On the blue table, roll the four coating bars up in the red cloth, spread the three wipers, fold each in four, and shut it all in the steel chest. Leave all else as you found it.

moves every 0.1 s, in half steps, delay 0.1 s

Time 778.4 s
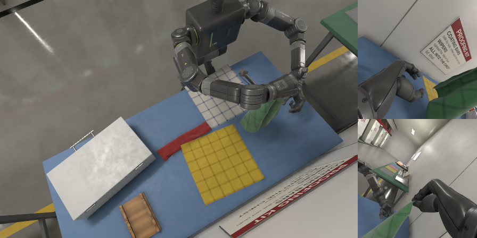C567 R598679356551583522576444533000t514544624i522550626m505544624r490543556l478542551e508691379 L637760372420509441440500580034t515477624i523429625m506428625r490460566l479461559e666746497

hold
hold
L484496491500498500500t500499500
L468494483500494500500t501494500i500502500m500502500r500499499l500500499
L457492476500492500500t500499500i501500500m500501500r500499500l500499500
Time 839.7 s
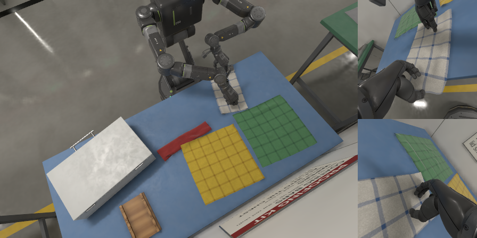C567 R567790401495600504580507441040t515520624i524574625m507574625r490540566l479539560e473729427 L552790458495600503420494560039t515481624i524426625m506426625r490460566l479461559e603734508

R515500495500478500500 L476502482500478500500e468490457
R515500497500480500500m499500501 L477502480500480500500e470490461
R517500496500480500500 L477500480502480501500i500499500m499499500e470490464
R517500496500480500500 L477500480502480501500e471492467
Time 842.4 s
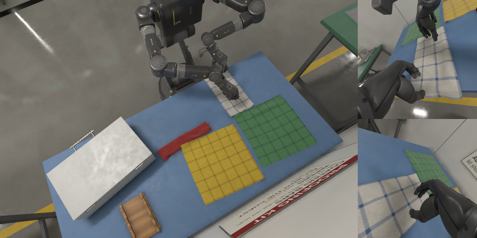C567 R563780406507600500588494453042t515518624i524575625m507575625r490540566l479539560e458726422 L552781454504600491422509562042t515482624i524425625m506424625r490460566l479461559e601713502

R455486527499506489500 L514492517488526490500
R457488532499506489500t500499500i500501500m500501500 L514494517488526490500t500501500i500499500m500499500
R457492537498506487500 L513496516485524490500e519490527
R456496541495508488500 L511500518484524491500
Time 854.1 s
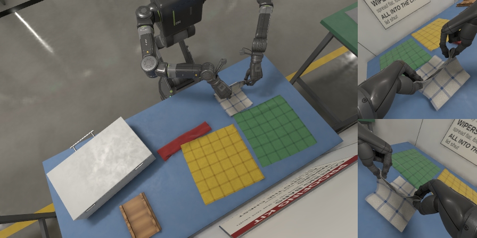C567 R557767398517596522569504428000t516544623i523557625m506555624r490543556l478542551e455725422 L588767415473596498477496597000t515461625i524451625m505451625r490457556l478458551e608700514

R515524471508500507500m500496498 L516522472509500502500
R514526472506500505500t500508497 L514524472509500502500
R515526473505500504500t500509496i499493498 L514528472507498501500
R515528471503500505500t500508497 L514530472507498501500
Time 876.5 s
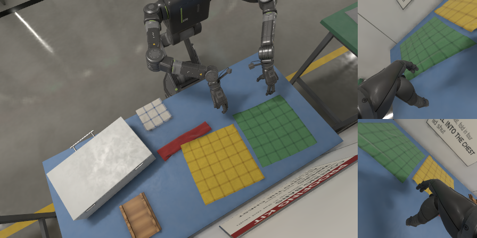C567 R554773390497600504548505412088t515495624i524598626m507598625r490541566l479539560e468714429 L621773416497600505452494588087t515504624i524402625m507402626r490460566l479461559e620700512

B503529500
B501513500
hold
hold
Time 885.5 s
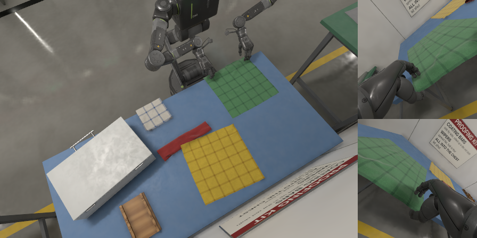C567 R536789451517596477550471418046t515516624i524577626m506577625r490540566l478539560e454731435 L597789484510596473458529586046t515484624i524423625m506422626r490459566l479461560e646721555

R485506503476494482500 L504506514471506488500t500493499i499504500m500504499r500500498l500500498e499548547
R486506504476494482500 L504506514472506489500t500498500i500501500m500502500r500501500l501500500e497548550
R486506504476494482500 L504506514472506489500t500502500m500499500r500500501e494546550
R485508505476494482500e477540517 L504508514472506489500l500500501e493538544
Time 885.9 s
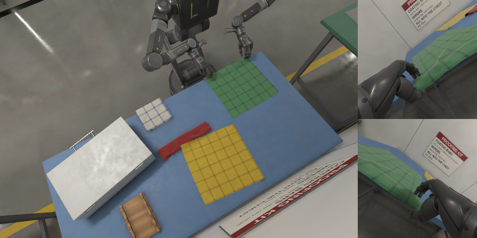C567 R533790451531587462548452427044t515517624i524576625m506576625r490540566l478539560e450736437 L599790486516588454464548580041t515481624i524424625m506425625r490460566l479461559e646731565

R486508504476496482500e468546522 L504508514472506489500m500499500
R488510505475496483500t500502500m500499500e468552528 L501510514472504489500t500500501i500501500m500501500
R489512506475498483500t500506499i500498500m500497499r500500499l501500499e474552530 L496510510472502489500t500499500e488540516
R493512508481498486500t500501500i500500501m500499500r499500500l501500500e483542523 L495510506478502492500t500499500e488540514
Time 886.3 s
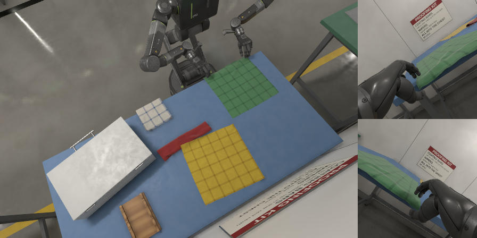C567 R531792452541575449543434438041t515519624i524576625m506575625r490540566l479539560e444746442 L599792488521576438471565570043t515482625i524425625m506424625r490460566l479461560e644738570

Rt500505500i500497500m500498500r500500499l500500499e492522512 L497506503488500495500
Rt500498501i500500501m500501501r500500501l500500501
Ri500501500
Ri500501500
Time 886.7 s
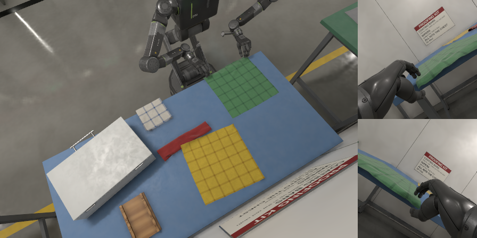C567 R531793452544572446541430441041t515519625i524575626m506575625r490540566l479539560e443749444 L599793489522572434472570566042t515482624i524425625m506424625r490460566l479461560e643740571

Rm500501500
Rl500500499
hold
R501500498 L498500499
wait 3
R496504499498500499500t500501500i500498500m500498500 L494504498497500500500t500498500i500501500
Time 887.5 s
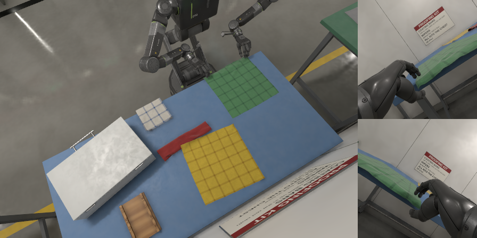C567 R531793452544572446541430441042t515519625i524575625m506575625r490540567l478539559e443749443 L599793489522572434472570566042t515482624i524425625m506424625r490460566l479461560e643741571

R491508495497500497500e482510511 L490510494496500499500t500493500i499503500m500503500r500500498l500500498
R495508490e481510513 L495508488t500498500i500501500m500501500r500500499l501500500
R502504486e487506509 L503502484t500502500r500501500
R509500481 L510500482i500499500r500500501l500500501
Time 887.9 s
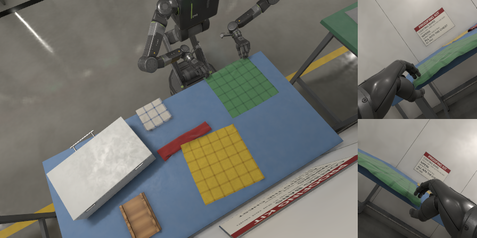C567 R531794450545570445540429442039t515519625i524573625m506574625r490540567l478539559e441750445 L598794487523570433473571565038t515479624i524427625m506426625r490460565l479461559e643743568

R510500482 L510500482t500502500i500499500
R510498482 L510500482
R509500484t500503500i500497500m500497500 L509498484t500497500i500503500m500502500
R504498490t500506500i500495500m500495500 L505496491t500495500i500505500m500504500
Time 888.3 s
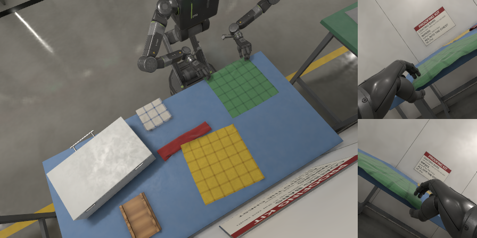C567 R533794446545571445540429442038t515520625i524573625m506573625r490540567l478539559e441749445 L600795483523570433473571565039t515480624i524426625m506426625r490460566l478461560e643742567

R500494497i500495500m500495500 L500494500t500495500m500504500
R497492503t500502500i500499500m500499500r500500499 L497492503t500496500i500505500m500504500
R497492503t500508498i500496499m500496499r500500498 L499492504t500499500i500501500m500501500
R497492503t500502500i500498500m500498500r500500499 L499492504t500494498i500503499m500503499r500500499l500500499
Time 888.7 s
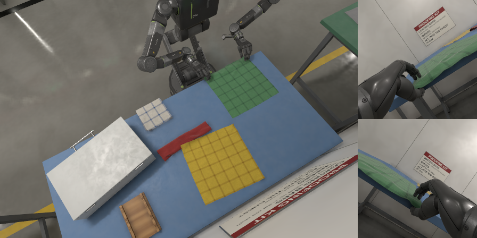C567 R532793446545570445540429442027t515526624i524568625m506568625r490540566l478539559e440749445 L600793483523570433473571565029t515475624i524432625m506431625r490460566l478461560e643742568

R497492503t500504499i500497499m500497499 L499492504t500499500i500502500m500501500r499500500l501500500
R499492502t500499500i500499500m500499500r500500501 L499492502t500497500i500504500m500504500
R499492502t500503500i500496500m500496500 L499492502m500503501r500500501
R499494502i500497501 L499494502t500497500i500504500m500504500
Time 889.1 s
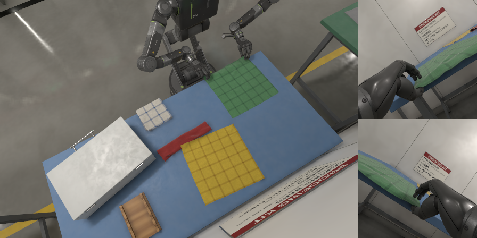C567 R532792447545570445540429442021t515529624i524565625m506565625r490540566l478539559e440748445 L600792484523570433473571565022t515472624i524436625m506434625r490460566l479461560e643741569

R499494502i500496500m500496500 L499494502t500497500i500504500m500504500
R499494502i500499500m500499500 L499494502t500497500m500505500
R499494502t500508498i499496499m500496499r500500498l500500499 L499494502t500497500i500504500m500504500
R499496502t500501500i500498500m500498500r499500500l501500500 L499494502t500497500i500504500m500505500
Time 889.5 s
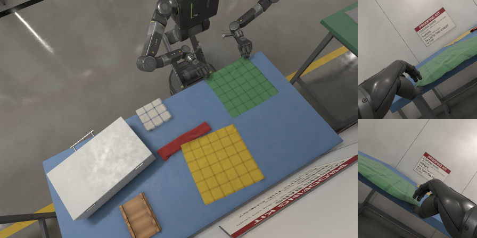C567 R532791447545570445540429442013t515533624i523561625m506561625r490540566l478539559e439748445 L600791484523570433473571565013t516468624i524440625m506439625r490460566l479461560e643741569

R497496503t500502501i500496501m500496501r500500501 Lt499497500i500504500m500505500
Rt500500502i501497501m500497501r500500501l500500501 L500496503t499497500i500505500m500505500
R497498503t500503501i500495500m500495500 Lt500497500i500505500m500505500
R499496502t500506500i500493500m500494500 L499496502t500497500i500505500m500505500
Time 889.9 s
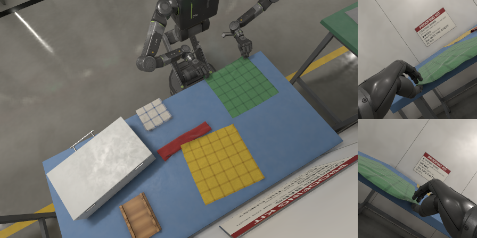C567 R531791448545570445540429442006t515535625i524556626m506556626r490540566l478539560e439748445 L600790485523570433473571565004t515465624i524446625m506446625r490460566l479461560e643740570

R499496502t500507500i500493500m500495500 L499496502t500497500i500505500m500505500
Rt500506500i500492499m500495500 Lt500496500i500505499m500505500
Rt500508499m500494499 Li500505499m500505500
Rt500509499m500493499 Lt500494500
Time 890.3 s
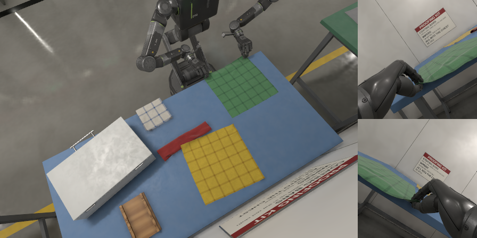C567 R531790448545570445540429442000t515538626i525550626m506553627r490540566l478539560e439748445 L599790485523570433473571565000t515464625i525450625m507449627r490460566l479461560e643740570

Rt501515495i498493498m499493496r500500499l501500499 L500500500t501492498i498504499m499505497r500500499
Rt502527489i496488495m498487492r500500497l501500497 Lt502480493i496509496m499511494r500500497l500500498
Rt504537484i494484493m497481489 Lt503470486i494515493m498516490l500500497
Rr500500497l501500497 Lt503469485i495515493m497517490r500500497
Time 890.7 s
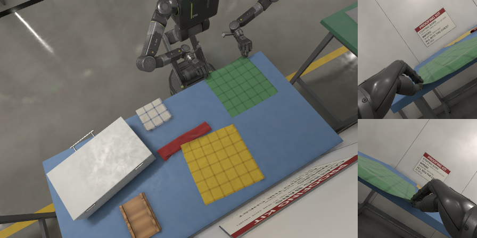C567 R531790448545570445540429442000t515542625i526548625m504549625r490540564l479539557e439748445 L599790485523570433473571565000t515462625i524454624m508452626r490460564l479461558e643740570

Ri493486493m500485492r500500497 Lm496515491r500500497l501500497
Ri495484493r500500497l501501498 Lt504470486i495510495r500500497
Rr500500497l500500498 Lr500500497l501499498
Rt503532485r500500497l500500498 Li496513494r500500497l500500498
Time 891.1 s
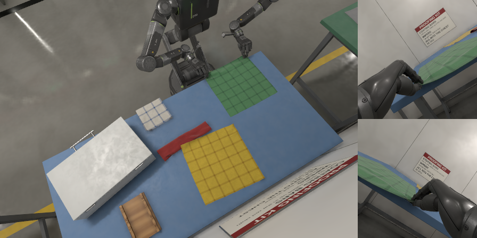C567 R531790448545570445540429442000t515543625i523550626m506549626r490540560l479540554e439748445 L599790485523570433472571565000t513460624i521452625m506453625r490460561l479461555e643740570

Ri495483492l500500498 Ll500500498
Rr500501498l500501498 Lr500499497l500500498
Ll500499498
Ri494484493r500501499l500501499
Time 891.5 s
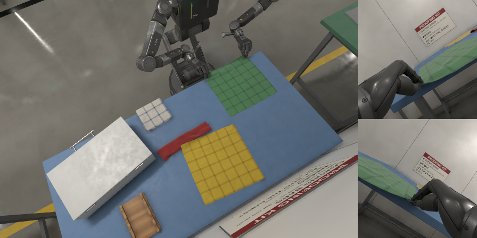C567 R531790448545570445540429442000t516543625i525549625m506549626r490540558l479540552e439748445 L599790485523570433473571565000t514460624i523453625m507453625r490459557l479460552e643740570

Rm498485491r500501499l500501499 Lr499499499l500499499
Ll500499499
Rr499501499l500501499 Lr499498499
R500496497r499501499 L501496498l500499500
R504482490505500504500r499501499 L505482491506500502500
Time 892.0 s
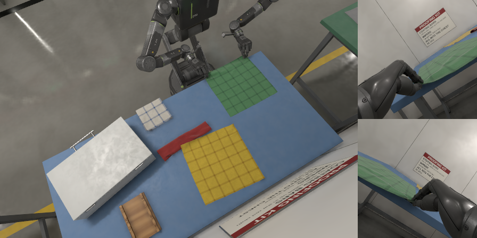C567 R531790448545570445540429442000t515543625i523550626m506548626r490542556l478542551e439748445 L600790485523570433473571565000t514460624i523453625m507453625r490457556l478459551e643740570

R507468482508500507500r500502499e499468486 L510468485510500504500
R508462478510500506500e500460484 L513460479512500505500e510462501
R510460477510500506500r500501500 L514460478512500505500e510460501
R511458475512500508500i495483492 L514458478512500505500e509462502
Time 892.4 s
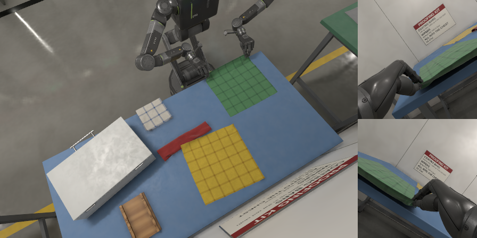C567 R533783444542576450543435438000t515543625i523550626m506549626r490543556l478542551e438741442 L602783481520576438470565570000t514460624i523454624m507453625r489457556l478458551e645733570

R512458476512500510500 L514458478513500506500e507462501
R512458476513500509500 L514458475515500507500
R514458475513500509500i494484493 L515458473516500506500
R514462475513500509500 L515460473515500505500
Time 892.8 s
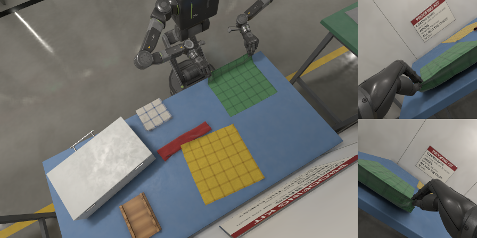C567 R535775439536583457547444432000t516544625i525550626m507549626r490543556l478542551e438732440 L605775477517583446468556576000t514460624i523454624m507453625r489457556l478458551e647726570

R515462473513500509500 L515462473515500505500
R515466471513500509500i495483492 L516466472516500506500
R515470471515500510500 L516470469515500507500
R515474468515502510500 L516474469515500507500
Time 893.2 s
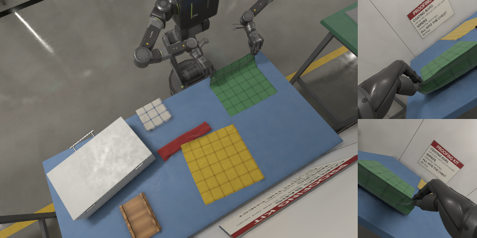C567 R538769434531589466551454427000t516544625i525550626m507549626r490543556l478542551e438724438 L608769471513589456466546582000t514460624i523453624m507453625r489457556l478458551e647719568

R516474469513500509500 L516476469516500506500
R517476468513500509500 L517474468516500506500
R516476469513500509500e515464492 L517476468516500506500e495464475
R517478468515500510500 L520478467518500507500
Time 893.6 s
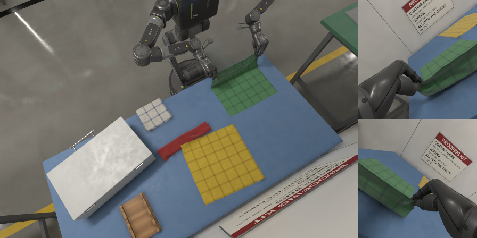C567 R542765428524594475553465423000t516544625i526550626m507549626r490543556l478542551e441718437 L611764465509594466464535586000t514460624i523453625m507453625r489457556l478458551e647713564

R519480466515500510500 L520480464518500507500
R520484462515500510500 L521484463518500507500
R522488459515500510500 L522488459518500507500
R522492456515500510500 L525492456518500507500
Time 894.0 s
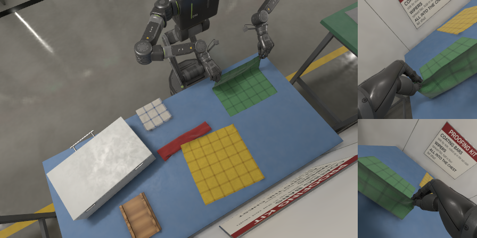C567 R546762420517597485555478420000t516544625i526550626m507549626r490543556l478542551e445713435 L616762457504597478463522590000t514459624i523453625m507453625r489457556l478458551e646708557

R524494454515500510500 L525494453518500507500
R522496456515500510500e536484492 L525496456518500507500e487480454
R522500459515500510500e538484493 L522500459516500506500e487482454
R520504462513500509500e538492493 L521504463513498506500e486492459
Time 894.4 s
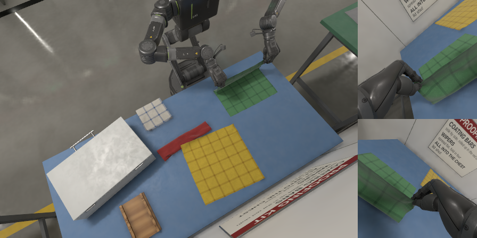C567 R551762411509600496557492418000t516545625i526550626m507549626r490543556l478542551e452710434 L621762448499600491462508592000t514459624i523453625m507453625r489457556l478458551e644704547

R520508464510500506500e535494496 L520508464512498505500e490496460
R517516468509500508500e535502496 L519518466512500505500e490502460
R517514468508500507500 L517514465510500504500
R516522469510500506500 L517520468510500504500
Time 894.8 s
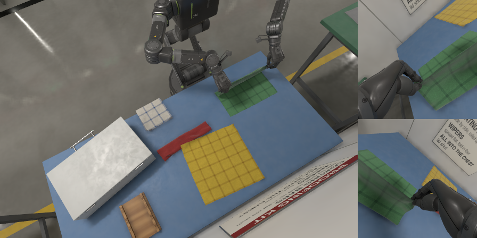C567 R555765404504600504557501418000t516545625i526550626m507549626r490543556l478542551e460710433 L625765441495600499461499592000t514459624i523453625m507453625r489457556l478458551e641704539

R517518468510500506500 L517518468510500504500
R517518468509500505500 L517518468510500504500
R516520469508500507500 L517520468510500504500
R515524471508500507500 L518524470509500505500
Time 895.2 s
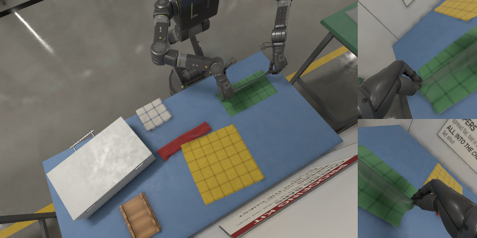C567 R558769397499599511557510418000t516545625i526550626m507549627r490543556l478542551e468712432 L629769434492599507462491592000t514459624i523453625m507453626r489457556l478458551e638706530

R514524472506502505500 L516526472507500504500
R515528473505502504500 L515528473506500502500
R514530475505500504500 L512528474507500501500
R514530475507500504500 L514530475509500502500
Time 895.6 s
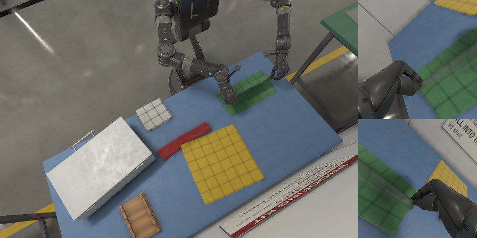C567 R562775392496599516556515419000t516545625i526550626m507549627r490543556l478542551e476715432 L632775428489599512462485591000t514459624i523453625m507453626r489457556l478458551e634711522

R510526477507500504500 L512526476506500502500
R506516487 L507516485
hold
hold
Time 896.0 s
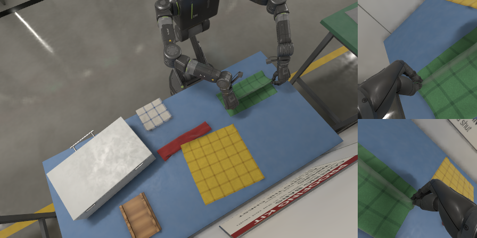C567 R563780388494598519556519419000t517545625i526550626m507549627r490543556l478542551e481718433 L634779424488598515462481591000t514459624i523453625m507453626r489457556l478458551e630714518

hold
hold
hold
hold
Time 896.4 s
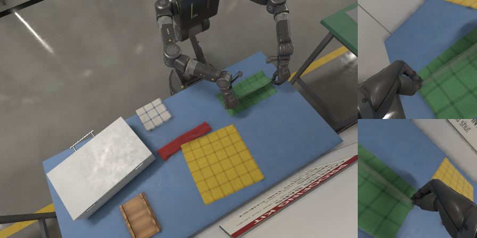C567 R563779388494598519556519419000t517545625i526550626m507549627r490543556l478542551e481718433 L634779424488598515462482591000t514459624i523453625m507453626r489457556l478458551e630714518

R502506494 L503506497503500500500
R506512487502500501500 L506512490504500501500
R509516484503500503500 L507518485
R507516482 L507518485502500501500
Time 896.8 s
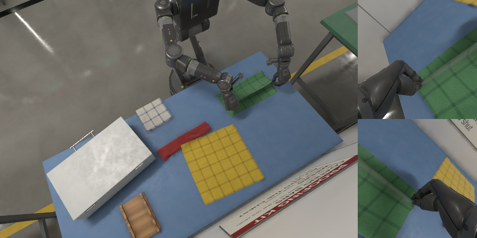C567 R565782386493598520556521419000t517545625i526550626m507549627r490543556l478542551e485720434 L635782422487598517462480590000t514459624i523453625m507453626r489457556l478458551e627716514

R507518485502500501500 L507518485503500500500
R505516488502500501500 L508514488503500500500
R504514490 L505514491
R502512494 L502512494
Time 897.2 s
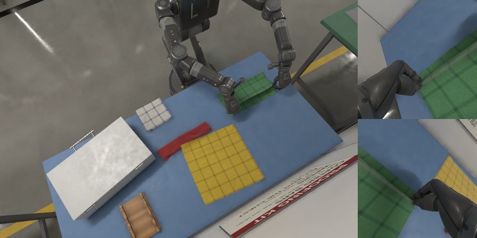C567 R566786383492597521555522420000t517545625i526550626m507549627r490543556l478542551e491722436 L636785419487597519463478590000t514459624i523453625m507453626r489457556l478458551e623720510

R503510497500500500500 L503510497
R501510496 L501510498
R501510496 L501510498
R501510496 L501510498
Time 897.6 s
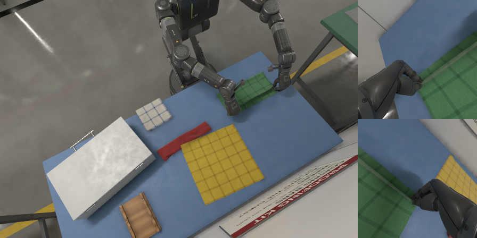C567 R567788382492597522555522420000t517545625i526550626m507549627r490543556l478542551e493724437 L637788418487597518463478590000t514459624i523453625m507453626r489457556l478458551e621722508

L501504498
hold
hold
hold
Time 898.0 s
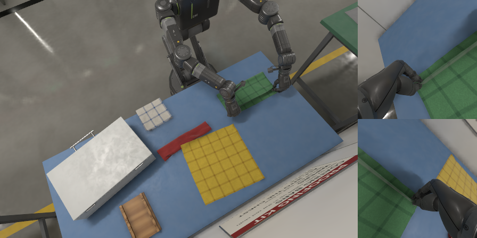C567 R567789381492597522555522420000t517545625i526550626m507549627r490543556l478542551e494725437 L637789418487597518463478590000t514459624i523453625m507453626r489457556l478458551e620723507

hold
hold
R496498505 L498496506
hold
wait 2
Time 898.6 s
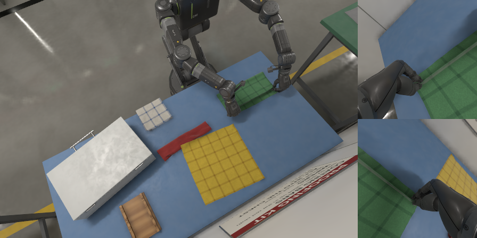C567 R567789381492597521555522420000t517545625i526550626m507549627r490543556l478542551e494725437 L637789418487597518462478590000t514459624i523453625m507453626r489457556l478458551e620722508

R499498502i492484493 L500496503t504473488i496513494
R500496500498500499500t501520491i495490495m498491493r500499502l500499501 L500496500498500499500t503481492i498507497m499508495r500501502l500501501
R500496500497500497500t499502497i496500498m499503497r500499504l501498505 L500494500t502496498i501495500m500496498r500501504l501501502
R498494499497500497500t498489499i496509500m501512499r500496507l500499506 L500494500496500499500t501508500i501488501m500488500r501503507l501502507
R498494499497500497500t499485500i498511500m502512500r500498507l501498507 L500494500t500510501i500487500m499487500r500502507
